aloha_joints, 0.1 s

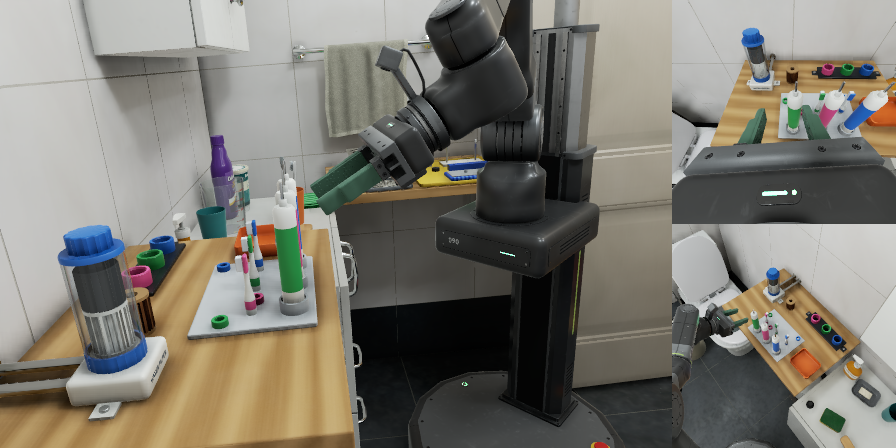R joints -21 36 76 111 -51 93, 680 92 162, 71 -51 -49, -56 -83 4, 52. Torso joints 485. Camera 1050 515 313, -64 -70 -32, -72 69 -7
[-0.372, 0.629, 1.329, 1.935, -0.895, 1.626, 0.47, 0.485]

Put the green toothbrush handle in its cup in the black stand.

[-0.369, 0.647, 1.292, 1.973, -0.949, 1.658, 0.47, 0.485]
